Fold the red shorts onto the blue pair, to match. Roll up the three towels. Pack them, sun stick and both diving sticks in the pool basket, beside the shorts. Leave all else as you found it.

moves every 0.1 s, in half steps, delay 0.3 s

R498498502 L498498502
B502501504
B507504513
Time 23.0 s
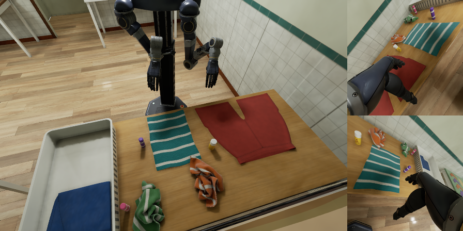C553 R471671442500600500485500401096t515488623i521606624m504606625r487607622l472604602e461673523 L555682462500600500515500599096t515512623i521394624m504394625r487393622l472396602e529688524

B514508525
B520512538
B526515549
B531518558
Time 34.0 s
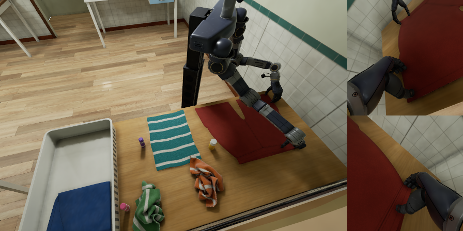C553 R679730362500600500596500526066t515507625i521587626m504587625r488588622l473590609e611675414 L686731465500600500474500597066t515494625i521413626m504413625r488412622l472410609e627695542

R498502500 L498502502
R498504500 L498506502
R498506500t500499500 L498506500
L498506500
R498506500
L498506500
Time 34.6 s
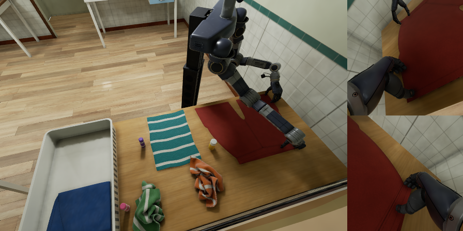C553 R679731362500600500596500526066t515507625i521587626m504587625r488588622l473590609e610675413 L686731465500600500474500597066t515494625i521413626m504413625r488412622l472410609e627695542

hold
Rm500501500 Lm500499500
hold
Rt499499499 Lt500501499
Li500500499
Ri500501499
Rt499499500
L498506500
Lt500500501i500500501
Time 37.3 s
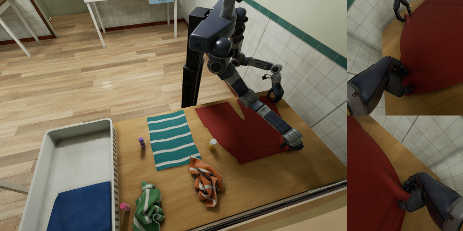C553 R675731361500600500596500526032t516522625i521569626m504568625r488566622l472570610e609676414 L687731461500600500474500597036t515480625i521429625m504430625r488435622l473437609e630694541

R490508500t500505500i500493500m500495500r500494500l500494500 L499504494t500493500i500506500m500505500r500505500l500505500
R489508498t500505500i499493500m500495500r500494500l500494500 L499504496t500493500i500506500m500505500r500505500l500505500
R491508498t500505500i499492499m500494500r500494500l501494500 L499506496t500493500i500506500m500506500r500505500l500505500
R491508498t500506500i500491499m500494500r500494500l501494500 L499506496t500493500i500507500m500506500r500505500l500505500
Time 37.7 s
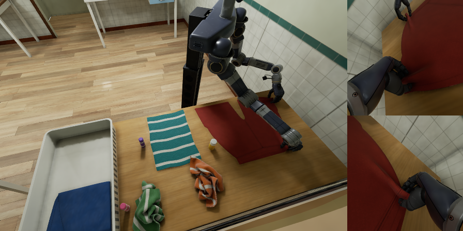C553 R674731361500600500596500526021t515527624i522563626m504562626r488560622l472563610e609677414 L688731460500600500474500597024t515474625i521434626m504436626r488441622l472443609e631694540

R489508498t500506500i500491499m500494500r500494500l500494500 L499506496t500493499i500507499m500506499r500505500l500505500
Rt500506500i500492499m500494500r500494500l500494500 L499506496t500493499i500508499m500507499r500506500
Rt500506499i499491498m500494499r500495499l500494500 Lt500493499i500508499m500506499r500506500
R496506499t500503500i499496499m500493499 Li500502500m500506500
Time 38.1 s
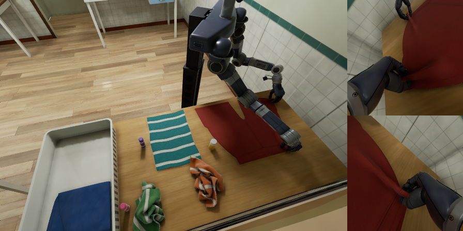C553 R673731361500600501596500526009t515532625i522556627m504555626r488552622l472555610e608677414 L688731459500600500474500597010t515467625i521440626m504442626r488447622l472450609e632693540

Rt500508498i499494498m500497498 L498504502t500494500i499501499m500507499
Rt502520493i499487495m500494496r500499500 Lt501493498i499507498m500504498l500499500
Rt503531487i498481492m500491495 L498506502t502481493i499513496m500507496l501500500
Rt504534485i498479491m501490495 Lt504470486i499519493m501511494
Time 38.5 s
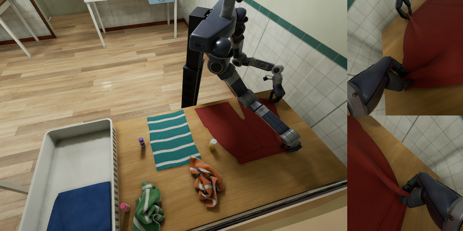C553 R673731361500600501596500527005t515533625i521554627m504552626r487547621l472549610e608678414 L688731458500600500474500597004t515464625i521443626m504445627r488453622l472451609e633693540

Rm501490495 Lt504468484i499519492m501512494
hold
Lt504469485
Ri499479491
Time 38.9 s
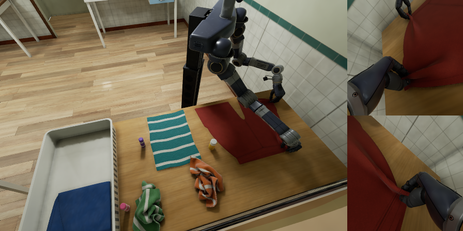C553 R672731360500600501596500526001t515536625i521553626m505552626r487547622l472549610e608678414 L688731458500600500474500597000t515461624i522447626m505445626r488453622l473451609e633693540

Lt506469485
Rm501489495
R496502501t504533485 L490492500
R494496501500500498500 L477470497
R494492499 L468454493502500498500
R492488500499500496500 L463448492501498496500
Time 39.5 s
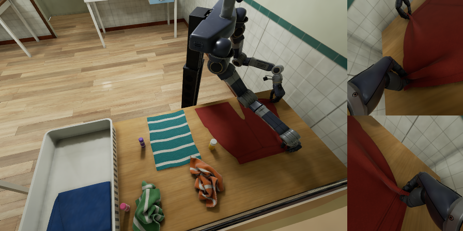C553 R672731360500600501596500526001t515536625i521553626m504552626r487547622l472549610e608678415 L687730458500600500474500597000t513461624i516446626m504446626r488453622l473451609e632693540

R492484500501500496500 L461448492501498496500
R492486500501500496500 L461452492501500496500
R493486497501500496500 L461454490
R494488499501500496500 L461454490502500498500
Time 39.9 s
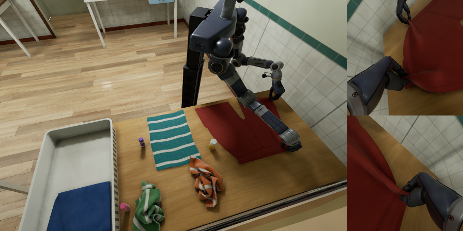C553 R671729360503600501596497527001t515536625i521553626m504552626r487547622l472549610e608679416 L680720456503600501473500596000t513461624i517446626m504446626r488453622l473451609e630694540

R494486499501500496500 L459454490501500496500
R492486500501500496500 L457456489
R492486500501500496500 L457458489502500498500
R492488500501500496500 L457456491
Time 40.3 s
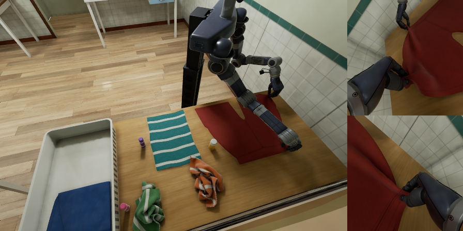C553 R670726360506600502596494526001t515536625i521553626m504552626r487547622l472549610e607679416 L672710454506600501473500596000t513461624i517446626m504446626r488453622l473451609e631694538

R491488498501500496500 L455458489502500498500
R491488498501500496500 L455458489501500496500e528488488
R489490498501500496500 L455460489
R488490501501500496500 L453460490502502498500
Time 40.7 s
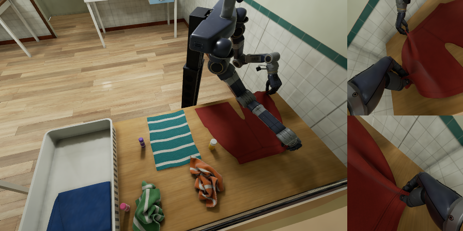C553 R669723359509600502596490526001t515536625i521553626m504552626r487547622l472549610e607679416 L663700451508600502473500596000t513461624i517446626m504446626r488453622l473451609e634693536

R489488498501500494500 L450460488502500498500
R489490498501500494500 L450462488501500496500
R487490499501500496500 L450464488
R489490498501500496500 L448464487502500498500
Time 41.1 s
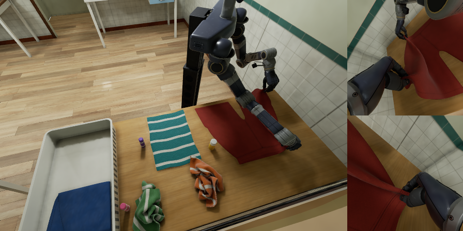C553 R667721359513599503596486526001t515536625i521553626m504552626r487547622l472549610e606680416 L652691449510599503473500596000t513461624i517446626m504446626r488453622l473451609e640690531

R492492500501500496500 L459472490502500498500
L481488496
R498498500
hold
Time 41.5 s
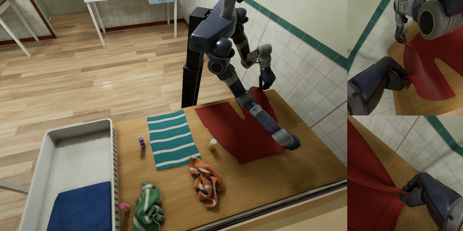C553 R665719358517598504595483526001t515536625i521553626m504552626r487547622l472549610e605681416 L642684446513599504473500596000t513461624i517446626m504446626r488453622l473451609e645686523

L499498504
R498498502
hold
hold
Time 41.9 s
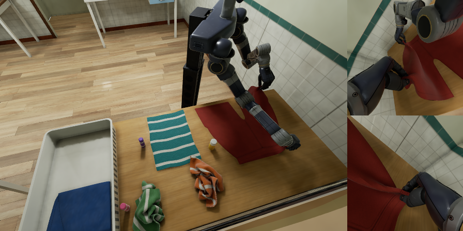C553 R665719358517598504595483526001t515536625i521553626m504552626r487547622l472549610e606681416 L642684446513599504474500596000t513461624i517446626m504446626r488453622l473451609e646686522

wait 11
B499499500
B493494500
B483486500
B472478500
B464471500
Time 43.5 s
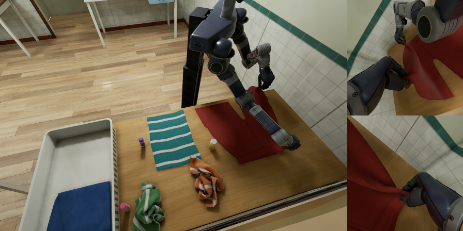C553 R665719358517599504595483526001t515536625i521553626m504552626r487547622l472549610e604681416 L642684446513599504474500596000t513461624i517446626m504446626r488453622l473451609e644686522

B458465500
B455463500
B455463500
B459466500
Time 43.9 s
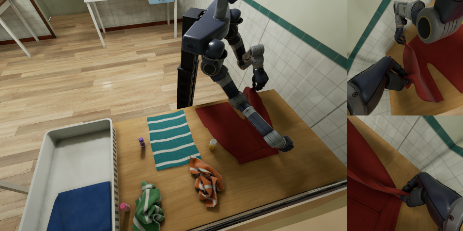C553 R648719354517598504595483526001t515536625i521553626m504552626r487547622l472549610e585681411 L625684442513599504474500596000t513461624i517446626m504446626r488453622l473451609e625686517

B466472500
B474479499
B484487499
hold
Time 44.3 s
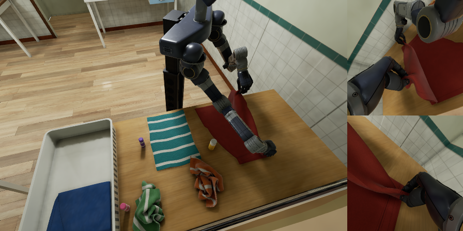C553 R623719347517598504595482526001t515536625i521553626m504552626r487547622l472549610e562681405 L600684435513599504474500596000t513461624i517446626m504446626r488453622l473451609e603686511

hold
B500500500
hold
hold
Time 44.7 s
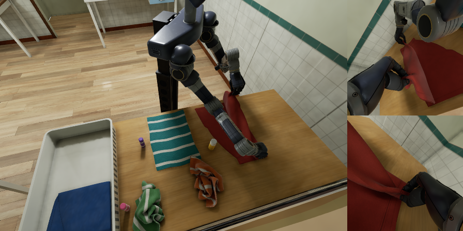C553 R616719345517598504595482526001t515536625i521553626m504552626r487547622l472549610e557681404 L593684433513599504474500596000t513461624i517446626m504446626r488453622l473451609e597686510

hold
hold
hold
hold
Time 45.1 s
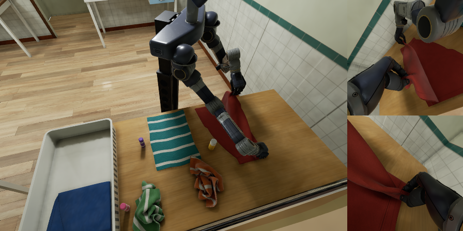C553 R616719345517598504595483526001t515536625i521553626m504552626r487547622l472549610e557681404 L593684433513599504474500597000t513461624i517446626m504446626r488453622l473451609e597686510

hold
hold
R496500501501500494500 L477516497501500496500
R496502501504500489500 L459536490502500489500
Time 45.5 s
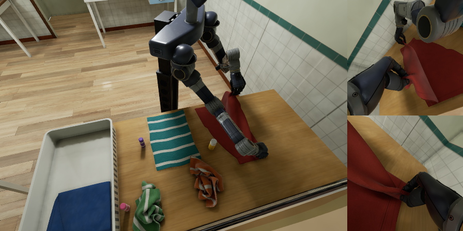C553 R617719345517598504595483526001t515536625i521553626m504552626r487547622l472549610e557681404 L594684433513599504474500596000t513461624i517446626m504446626r488453622l473451609e597686510

R496502499503500487500 L452542488503500487500
R496502499503500487500 L452540488504500489500
R496504501503500487500 L454542487502500489500
R496504501503500487500 L454542487502500489500
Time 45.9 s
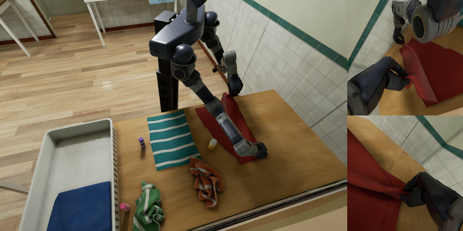C553 R616720345522597506594477526001t515536625i521553626m504552626r487547622l472549610e556682403 L588689431518598505474500596000t513461624i517446626m504446626r488453622l473451609e593689509

R496504501503500487500 L453542490502500489500
R496504501503500487500 L453542490504500489500
R494506499503500487500m501488494 L453542490504500489500e490504484
R494506499504500489500 L455542489502500489500
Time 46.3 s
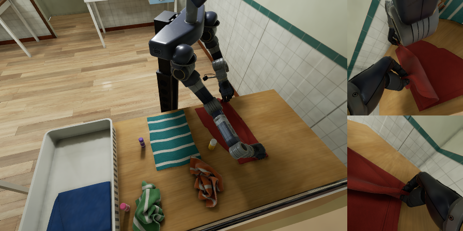C553 R616721345532594508591467525001t515536625i521553626m504552627r487547622l472549610e555683403 L578698428526596507474500596000t513461624i517446626m504446626r488453622l473451609e588692507

R496506501504500489500 L455542489502500489500
R496506501504500489500 L455542489502500489500
R494506501502500489500 L455542491502500489500
R492506502502500489500 L455544491502500489500
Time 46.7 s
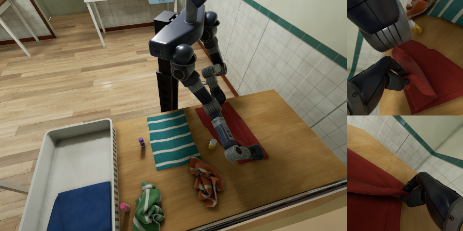C553 R616722345540591511588458524001t515537625i521553626m504552627r487547622l472549610e554683402 L569708426534594510473500596000t513461624i517446626m504446626r488453622l473451609e585693503

R492508502504500489500 L455544489504500489500
R494508499502500489500 L459540490502500491500
R496504499501500494500 L474524495501500496500
Rt504533485i498478491
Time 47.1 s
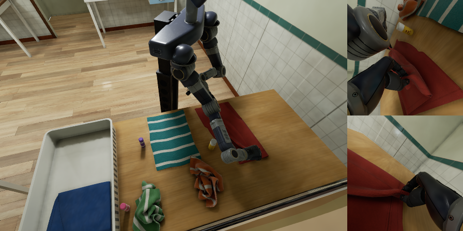C553 R615724345548587513584451523001t515537625i521553626m504552627r487547622l472549610e552684401 L559718423542590512473500596000t513461624i517446626m504446626r488453622l473451609e581693497

hold
hold
hold
hold
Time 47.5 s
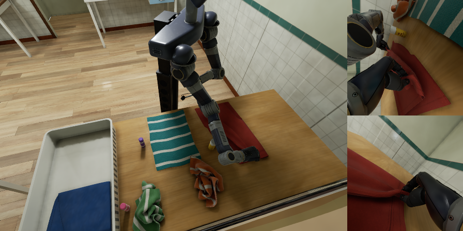C553 R614725344551585514582447522001t515536625i522552626m504552627r487547622l472549610e552684401 L555722422545588513473500596000t513461624i517446626m504446626r488453622l473451609e579693495

R499498504
hold
hold
hold
hold
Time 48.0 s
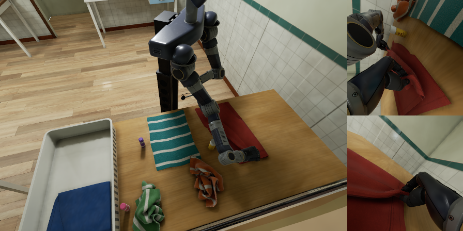C553 R614725345551585514582447523001t516536625i522552626m504553627r487547622l472549610e552684401 L555722422545589513473500596000t513461624i517446626m504446626r488453622l473451609e579693495

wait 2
Rt503533485i497481491r500501500
Rt502519492i498495498m500499497r499509501l497508501
Rt500494499i499513500m500512499r499521502l498523501
Rt500477500i500523500m500523499r499529500l500530500
Rt500474500i500525498m500520499r501520499
Rm500514499r502509498
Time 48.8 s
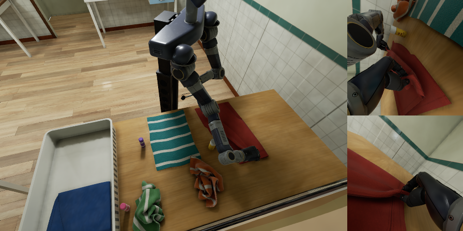C553 R614725345551585514582447523002t515537624i521555627m504555627r487553622l471554610e552684401 L555722422545589513473500596000t513461624i517446626m504446626r488453622l473451609e579693495

Rt500493500i500507499m500508499r501506499l501505499
Rt500499500m500504500
hold
Rt500501500
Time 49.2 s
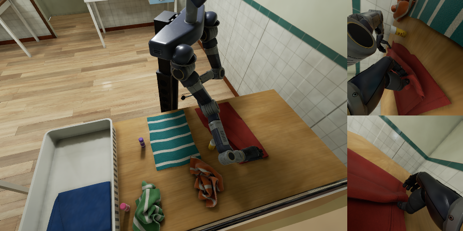C553 R614725345551585514582447522051t515513624i521580625m504577625r488577622l472581610e552684401 L555722422545589513473500596000t513461624i517446626m504446626r488453622l473451609e579693495

hold
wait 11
R498498502497500513500
R497496503493500524500
R498496502491500526500
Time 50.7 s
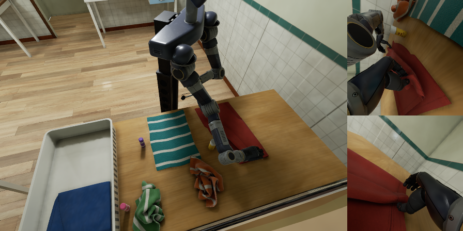C553 R614725345551585514582447522053t515513624i521581625m504580625r487581621l472583609e552684401 L555722422545589513473500596000t513461624i517446626m504446626r488453622l473451609e579693495

R498498502492500528500
R498498502492500528500
R498496502494500528500
R498496502494500528500
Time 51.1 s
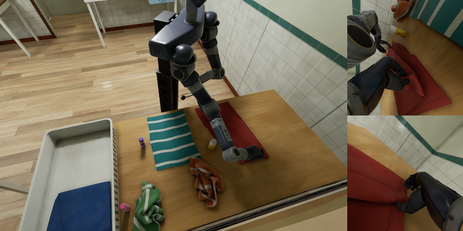C553 R613725344533594509591466525053t515513624i521581625m504580625r487581621l472583609e553684403 L555722422545589513473500596000t513461624i517446626m504446626r488453622l473451609e579693495

R498498502491500526500
R497500503491500526500
R497498503493500526500
R498498502495500515500
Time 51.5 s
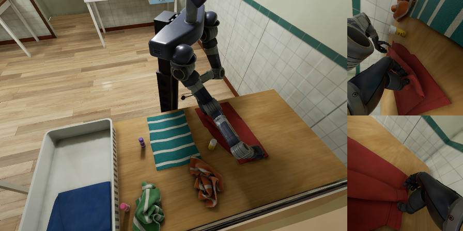C553 R612725344512599504596487526053t515513624i521581625m504580625r487581621l472583609e555683403 L555722422545589513473500596000t513461624i517446626m504446626r488453622l473451609e579693495

hold
hold
hold
R510502508497500513500
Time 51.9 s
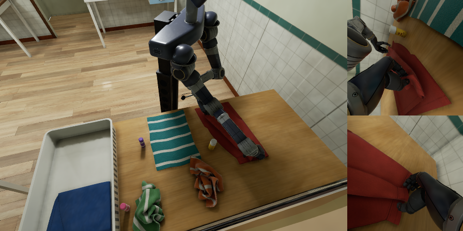C553 R611726344500600500596500526053t515513624i521581625m504580625r487581621l472583609e556682402 L555722422545589513473500596000t513461624i517446626m504446626r488453622l473451609e579693495

R521508514493500526500
R519506512491498526500
R506504509493498522500e516484501
R489502505497500513500
R475500499
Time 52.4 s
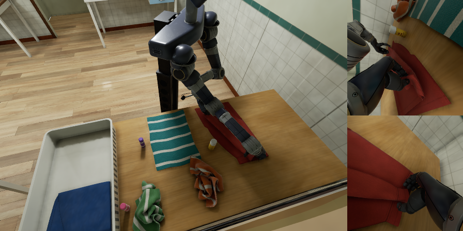C553 R614727345488599497596513527053t515513624i521581625m504580625r487581621l472583609e558679402 L555722422545589513473500596000t513461624i517446626m504446626r488453622l473451609e579693495

R466500495
R466500493
R468498493
R470498494
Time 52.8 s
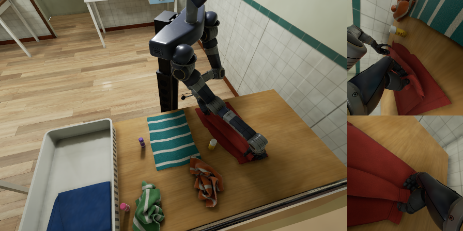C553 R611728345480598495594521526053t515513624i521581625m504580625r487581621l472583609e558680402 L555722422545589513473500596000t513461624i517446626m504446626r488453622l473451609e579693495

R472498496
R471498496
R470500494
R470500494
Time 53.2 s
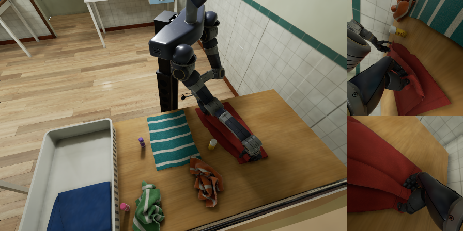C553 R604728343480598495594521526053t515513624i521581625m504581625r487581621l472583609e555682402 L555722422545589513473500596000t513461624i517446626m504446626r488453622l473451609e579693495

R470498494
R470498494
R472498494
R472498496
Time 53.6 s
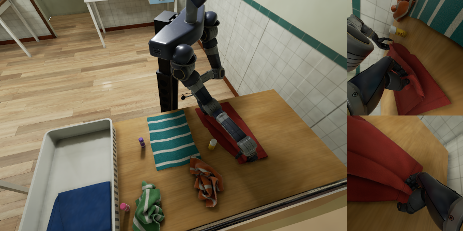C553 R597728342480598495594521526053t515513624i521581625m504581625r487581621l472583609e553684402 L555722422545589513473500596000t513461624i517446626m504446626r488453622l473451609e579693495

R472498494
R470500494
R471500496
R472500496
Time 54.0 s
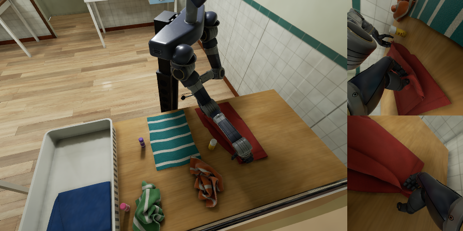C553 R591728340480598495594521526053t515513624i521581625m504581625r487581621l472583609e551685402 L555722422545589513473500596000t513461624i517446626m504446626r488453622l473451609e579693495

R483498498
hold
hold
hold
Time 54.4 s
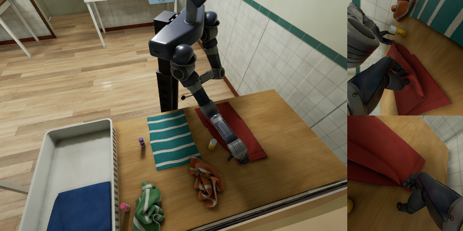C553 R585728338480598495594521526053t515513624i521581625m504581625r487581621l472583609e549686401 L555722422545589513473500596000t513461624i517446626m504446626r488453622l473451609e579693495

hold
L495502505500500498500t505470485i503518492m500510495r500499500l499499500
L493506508t504484493i504507497m500499499r499491502l496490503
L494506510t502514501i504484501m500482501r498474503l498479503
L496504509t501535501i503470501m500469501r500460500l500463499
L496502509t500540500i501466499m500468499r500470499l502468497
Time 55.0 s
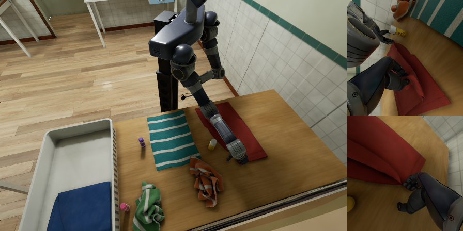C553 R585728338480598495594521526053t515513624i521581625m504581625r487581621l472583609e549686401 L554723422545588513473500596000t513461624i517446626m504446626r488452622l472450609e579694495

L497502507t500525499r502485498l502482497
L499500506498500502500i500491499r501493498l502494498
L499500506t500501500i500498500l501497499e505498505
L497500507498500502500
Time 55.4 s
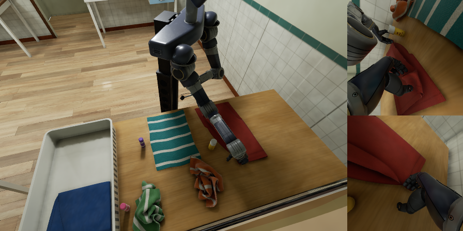C553 R585728338480598495594521526053t515513624i521581625m504581625r487581621l472583609e549686401 L554724424545588512473500596065t515494625i521414626m504414626r487414623l471412610e578694497

L499498504499500504500
L499498504
L499498504498500502500
L499500504498500502500
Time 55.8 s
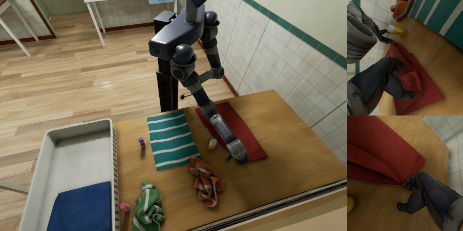C553 R585728338480598495594521526053t515513624i521581625m504581625r487581621l472583609e549686401 L554724424543589512473500596073t515497624i521409626m504409625r488409622l472407608e579694498

L499500504499500504500
hold
L499498504498500502500
hold
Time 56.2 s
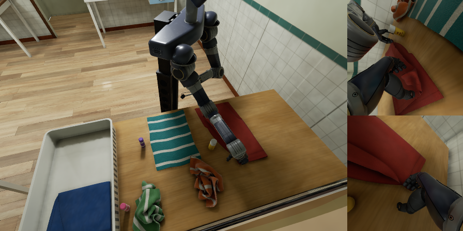C553 R585728338480598495594521526053t515513624i521581625m504581625r487581621l472583609e549686401 L553724425541590511473500596073t515497624i521409626m504409625r488409622l472407608e579695500

hold
hold
hold
hold
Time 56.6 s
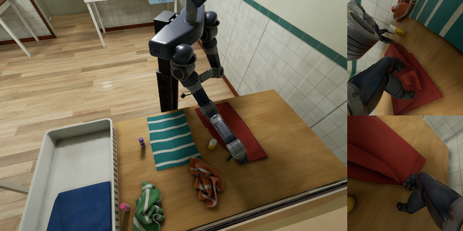C553 R585728338480598495594521526053t515513624i521581625m504581625r487581621l472583609e549686401 L553724425540591510473501596073t515497624i521409626m504409625r488409622l472407608e579695501

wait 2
R499486504501500494500 L513498505498500511500
R501472506501500487500 L528496508495500524500
R502468510501500487500 L533494509494500528500
R502468510503500487500 L530494508493500526500
R500468508503500487500 L530494506491500526500
R499468506503502487500e511494502 L532494505491500526500
